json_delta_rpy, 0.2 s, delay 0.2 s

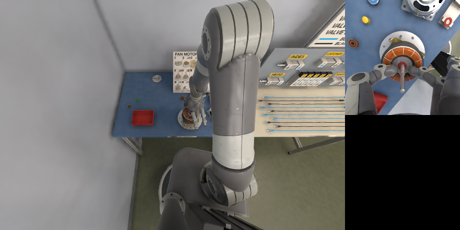R 452 140 99, -1 0 -100, -78 -62 1, 26, tips 0 -25 157, 30 115 165, 0 23 160, -30 116 164. Base. Camera 3 170 873, 46 10 -88, 21 -98 0

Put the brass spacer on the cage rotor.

{"arm": {"position": {"x": -0.3, "y": 0.0, "z": 18.9}, "ring": {"ring_x": 0.0, "ring_y": 1.2, "ring_z": -1.4}}}
